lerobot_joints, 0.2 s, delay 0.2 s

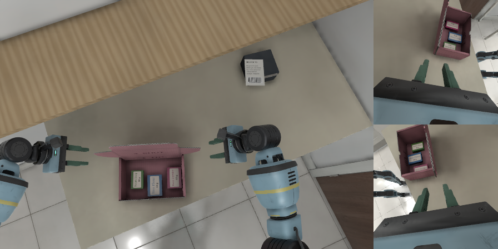R joints 98 23 -56 38 94 -89 -81, 669 -216 184, -1 57 -82, 100 2 0, 36. L joints 108 27 -99 37 138 -76 -88, 665 219 172, -1 -65 -76, -100 0 1, 35. Torso joints 437. Base. Camera 538 -114 1069, 24 -2 -97, -4 -100 1
{"right_j1.pos": 97.8, "right_j2.pos": 23.1, "right_j3.pos": -56.4, "right_j4.pos": 38.0, "right_j5.pos": 93.9, "right_j6.pos": -89.2, "right_j7.pos": -80.5, "right_grip.pos": 33, "left_j1.pos": 108.5, "left_j2.pos": 27.0, "left_j3.pos": -99.4, "left_j4.pos": 37.3, "left_j5.pos": 137.6, "left_j6.pos": -76.1, "left_j7.pos": -88.4, "left_grip.pos": 32, "t1.pos": 437.4, "forward.pos": 0.0, "left.pos": 0.0, "turn_left.pos": 0.0}

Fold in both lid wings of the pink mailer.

{"right_j1.pos": 98.4, "right_j2.pos": 22.0, "right_j3.pos": -56.6, "right_j4.pos": 35.9, "right_j5.pos": 93.4, "right_j6.pos": -89.1, "right_j7.pos": -81.3, "right_grip.pos": 33, "left_j1.pos": 108.3, "left_j2.pos": 26.4, "left_j3.pos": -99.3, "left_j4.pos": 36.1, "left_j5.pos": 137.6, "left_j6.pos": -76.5, "left_j7.pos": -88.7, "left_grip.pos": 32, "t1.pos": 437.3, "forward.pos": 0.1, "left.pos": 0.1, "turn_left.pos": 0.0}
